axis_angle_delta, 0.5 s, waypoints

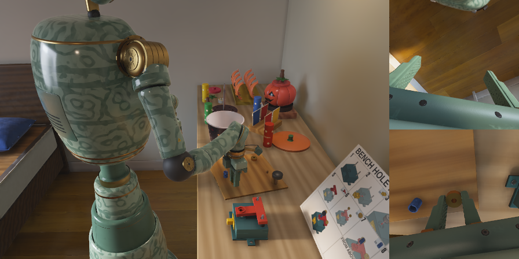R 287 -386 47, 0 0 -100, -50 -86 0, 25. L 346 40 31, 0 0 -100, 0 100 0, 110. Base. Camera -468 -922 773, 63 62 -48, 69 -72 -3

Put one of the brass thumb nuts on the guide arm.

right position: -5.5 -9.2 7.5; rotation: 0.05 0.08 1.00 4.9; gripper: 2.1
left position: 0.0 0.0 0.0
base: 0.0 0.0 0.0
